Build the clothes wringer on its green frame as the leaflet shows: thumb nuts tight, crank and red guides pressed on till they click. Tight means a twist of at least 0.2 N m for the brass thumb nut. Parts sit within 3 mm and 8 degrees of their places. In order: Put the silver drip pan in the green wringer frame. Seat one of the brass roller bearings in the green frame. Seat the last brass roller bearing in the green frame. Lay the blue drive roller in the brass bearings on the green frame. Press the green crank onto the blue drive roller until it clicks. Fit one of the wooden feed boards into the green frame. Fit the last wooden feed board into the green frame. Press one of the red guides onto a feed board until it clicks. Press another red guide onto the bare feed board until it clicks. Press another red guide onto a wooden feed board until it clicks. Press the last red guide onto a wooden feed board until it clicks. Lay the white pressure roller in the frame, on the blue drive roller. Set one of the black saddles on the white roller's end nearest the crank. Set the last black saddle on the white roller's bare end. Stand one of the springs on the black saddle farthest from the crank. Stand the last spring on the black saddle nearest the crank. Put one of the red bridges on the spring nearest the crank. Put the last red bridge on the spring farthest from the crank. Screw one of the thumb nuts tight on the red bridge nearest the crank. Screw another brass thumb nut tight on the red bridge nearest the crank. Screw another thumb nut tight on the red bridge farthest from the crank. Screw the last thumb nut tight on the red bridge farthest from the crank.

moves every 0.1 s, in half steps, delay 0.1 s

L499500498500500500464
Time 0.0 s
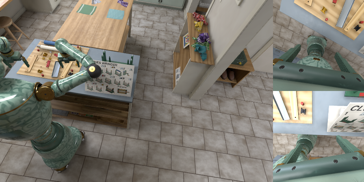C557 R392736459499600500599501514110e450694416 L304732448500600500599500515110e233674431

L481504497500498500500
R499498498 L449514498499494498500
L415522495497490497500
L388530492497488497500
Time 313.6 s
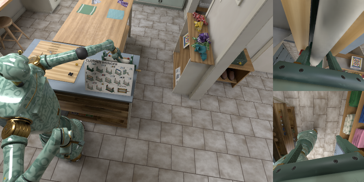C557 R429737308500600501512501401110e389704250 L492775516554584492514501599053e417708468

L499456498
L494422501503504501500
L484398504508514507500
L461392512515522510500
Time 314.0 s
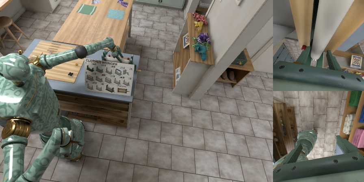C557 R429737308500600501512501401110e389704250 L491764516553584492516499599053e416700467

L428408523517528514500
L401432531517530514500
L383458536517532514500e477438496
L375480538518534516500
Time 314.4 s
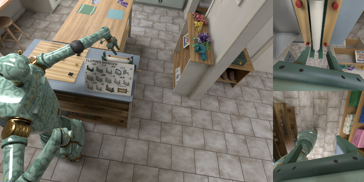C557 R429738308500600501512501401110e389704250 L478747521545589494533490594053e413689465

L372496540516534516500
L370504541514534517500
L370510541513534516500
L370516541511534517500
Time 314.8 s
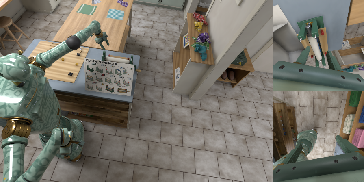C557 R429737308500600501512501401110e389704250 L449745531533594495559483579053e409680466

L372522540511534517500e488498525
L372526540511534517500
L374528541510534518500
L374534541510534518500
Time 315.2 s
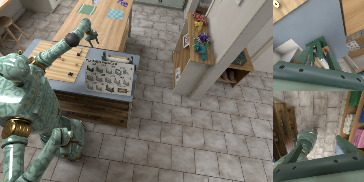C557 R429737308500600501512501401110e389704250 L425749539524597497576484563053e407680470

L374540541509536516500
L380546538507536517500
L383554536505534518500
L389566535505534518500e487552552
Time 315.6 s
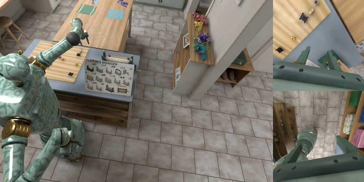C557 R429737308500600501512501401110e389704250 L400757547512599498591490541053e405686479

L402580533504536516500e487558551
L420586525504534511500
L446580518504528507500
L471568509502520504500
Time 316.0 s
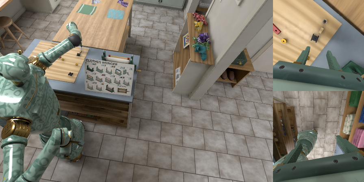C557 R429737308500600501512501401110e389704250 L379773554501600499599499516053e403698490

L487550505501514502500
L494530501500508500500
hold
hold
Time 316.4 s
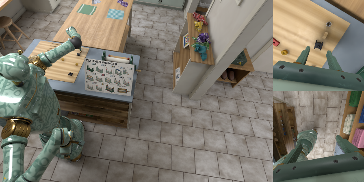C557 R429737308500600501512501401110e389704250 L375784556500600500600500505053e401705493

hold
hold
L500500500
L502502499
hold
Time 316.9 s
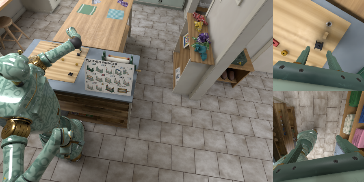C557 R429737308500600501512501401110e389704250 L375785556500600500600500505053e402706493

hold
hold
L501512497502502499494
L501528497
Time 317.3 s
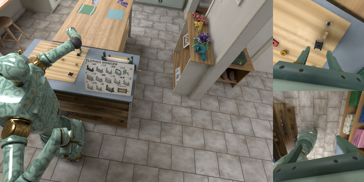C557 R429737308500600501512501401110e389704250 L376786555500600500600500504047e402706493

L501542497500504500500
L499548498
L499542498
L500532500
